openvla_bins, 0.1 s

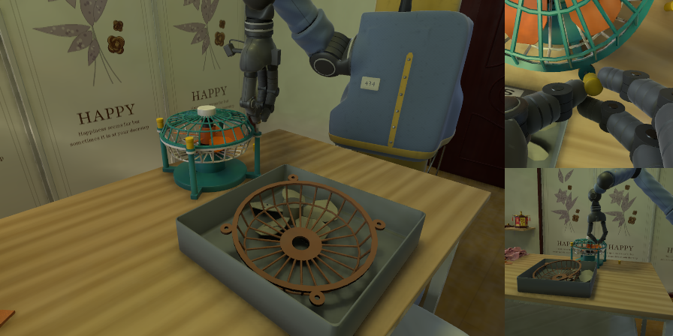R 16 -133 763, 1 83 55, 50 -48 72, 0, tips 0 -13 176, 15 17 178, -15 0 174. Base. Camera 384, -1 -90 -43

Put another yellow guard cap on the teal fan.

128 129 128 128 127 129 0 128 128 128 128 127 127 128 127 128 128 128 128
